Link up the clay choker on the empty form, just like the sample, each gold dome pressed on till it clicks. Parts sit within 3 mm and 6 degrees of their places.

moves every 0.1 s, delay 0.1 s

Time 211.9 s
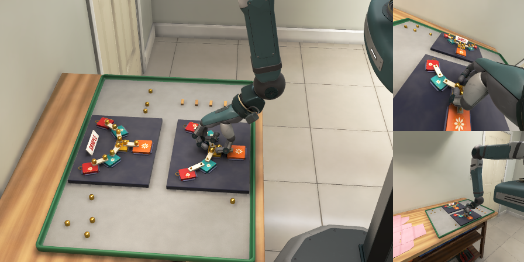C541 R505724492488595470408500538009t517530607i518564608m506544571e530589500

R509490470508482499500
R513495457511475499500m500500502
R515498451512472499500
R516500449512471500500
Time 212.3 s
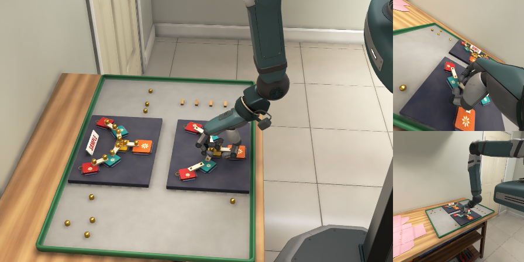C541 R509721479496598480401498512009t517530607i518564608m506543573e532583491

R517502449512470500500
R515508454511472500500
R512516463509477501500
R508518476506484501500
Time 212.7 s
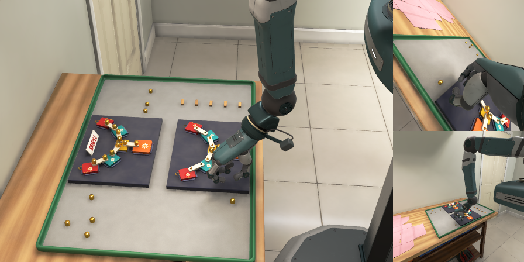C541 R515723462500600496404499472009t517530607i518564608m506543574e536582475

R504510488503492500500
hold
hold
hold
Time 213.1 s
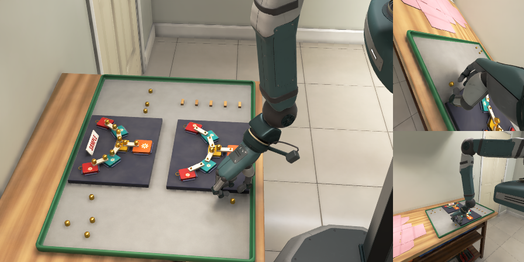C541 R517727457500600500408500462009t517530607i518564608m506543574e537586470

hold
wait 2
R499506496500499500500
R497511492
R497513493500499500500
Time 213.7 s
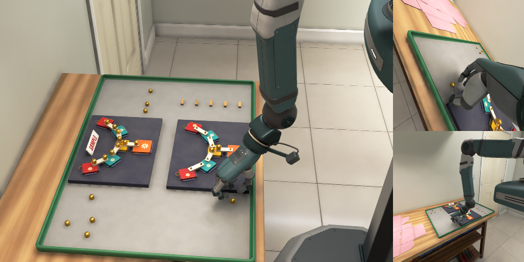C541 R516728456500600500408500461009t517530607i518564608m506543574e537587469

R499512497
R500507499
R501503500
hold
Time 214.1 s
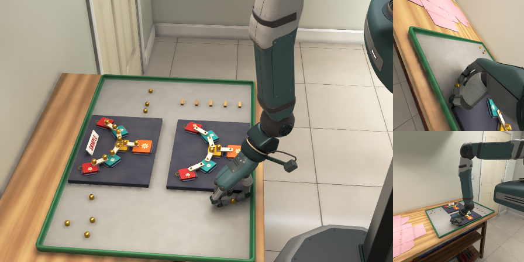C541 R516732455500600500408500461009t518530607i518564608m506543574e537591468

hold
Rt500505500i501495500
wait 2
Ri500495500
Ri500495500
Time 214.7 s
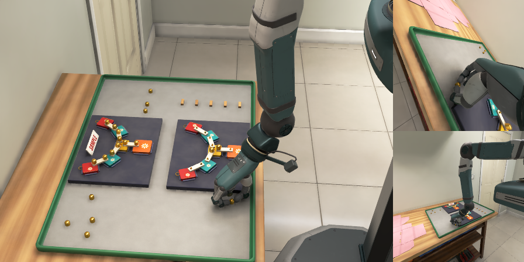C541 R516732455500600500408500461003t518534607i518560608m506543574e537591468

Rt500498500i499500500
Rt500499499i500499499m500500499
Rt500500498m500500497
R500495501t500502499i500497499
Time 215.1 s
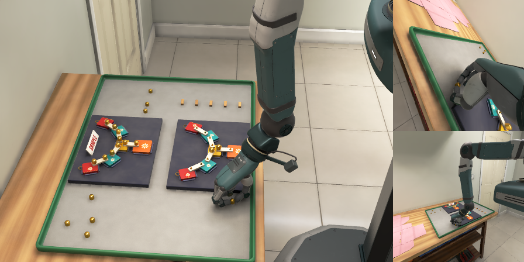C541 R516732455500600500408500461003t518533607i518559608m506543573e537591468

R499486502m500500497
R496478509500503501500m500500497
R490475522500506500500
R484478535500510500500
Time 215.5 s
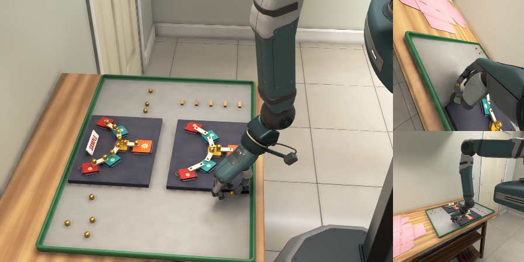C541 R515726457500600500407500463002t517533606i518557607m506543569e537586469

R479484544500513500500t500502499
R478491548500514500500
R478496550500513500500
R481503543501511500500
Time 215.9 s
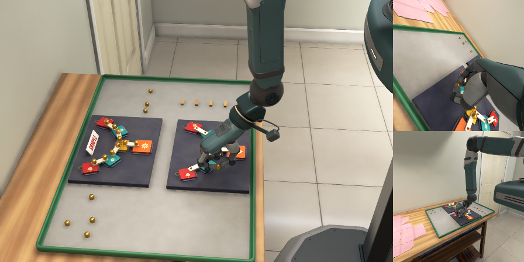C541 R507720474500600499402500480002t517534606i518558607m506543569e535579482

R486510531500508500500
R493511518
R497506509
hold
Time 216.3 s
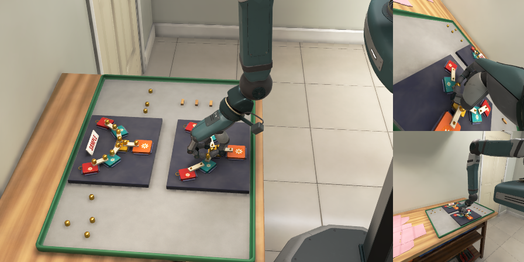C541 R502723485500600500401500490002t517534606i518558607m506543569e532582492

R500500502500500500500
hold
hold
R500500500
hold
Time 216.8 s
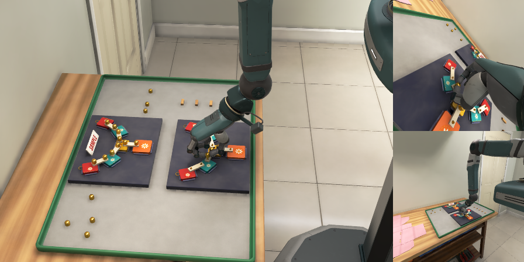C541 R502723486500600500401500490002t517534606i518558607m506543569e532583493

hold
R500503500
R499505499
R499505499
hold
